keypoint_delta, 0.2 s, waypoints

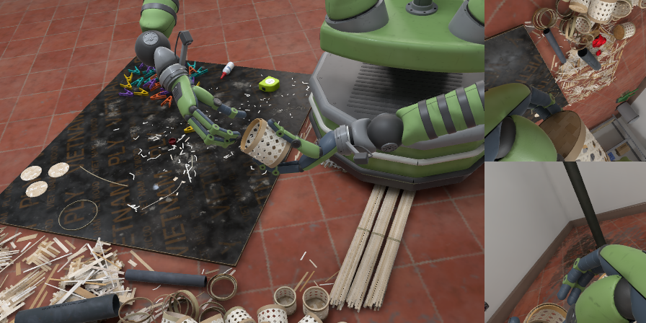R -75 584 726, 81 56 -15, -19 1 -98, 59, tips 15 4 145, 23 78 144, 6 78 144. L -14 631 716, -91 -40 12, 40 -92 0, 86, tips 16 10 145, 23 -91 144, 6 -91 144. Camera 1101, -7 69 72, 99 11 0

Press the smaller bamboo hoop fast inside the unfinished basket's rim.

R514499493483517508495514515t500499501i500499500m500500500 L500500500494514500506486500t502462504i498530495m500518497
